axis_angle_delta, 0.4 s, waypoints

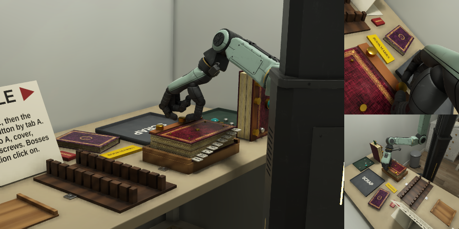R 417 283 91, 1 0 -100, 34 94 0, 11, tips 22 35 128, 23 78 131, 8 53 90, -13 49 80. Base. Camera -1185 340 535, 97 -2 -26, -1 -100 1

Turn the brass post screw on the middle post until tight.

position: 0.0 0.2 0.0; rotation: -0.01 0.01 1.00 31.8; gripper: 1.2; thumb: 0.0 0.0 0.0; index: 0.0 0.0 0.0; middle: -0.1 0.0 0.0; ring: 0.0 0.0 0.0
base: 0.0 0.0 0.0
